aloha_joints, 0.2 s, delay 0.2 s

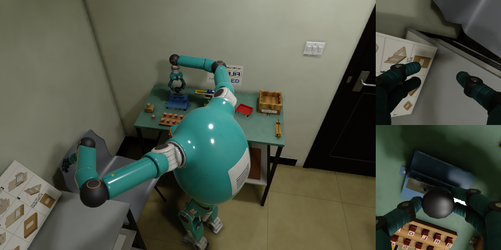R joints 69 73 -51 80 86 -92 151, 522 -415 130, 0 0 -100, -64 -77 0, 37, tips 0 -29 145, 12 25 147, -12 25 146. L joints 76 110 -67 125 -110 66 -90, 445 469 223, 48 29 -83, -57 -62 -54, 48, tips 0 33 145, 12 -32 147, -12 -32 147. Torso joints 470. Base. Camera -491 703 1257, 46 -54 -70, -79 -61 -4
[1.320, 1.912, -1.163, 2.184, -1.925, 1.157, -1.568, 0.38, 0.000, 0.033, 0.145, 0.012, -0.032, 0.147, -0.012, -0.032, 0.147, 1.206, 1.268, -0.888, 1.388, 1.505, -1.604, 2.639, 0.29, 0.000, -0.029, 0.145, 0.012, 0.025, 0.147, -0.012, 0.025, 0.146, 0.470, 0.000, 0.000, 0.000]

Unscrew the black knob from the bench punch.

[1.318, 1.910, -1.164, 2.183, -1.927, 1.158, -1.568, 0.38, 0.000, 0.034, 0.146, 0.012, -0.032, 0.147, -0.012, -0.032, 0.147, 1.214, 1.269, -0.907, 1.386, 1.512, -1.595, 1.778, 0.16, 0.000, -0.002, 0.135, 0.012, 0.005, 0.140, -0.012, 0.004, 0.139, 0.470, 0.000, 0.000, 0.000]
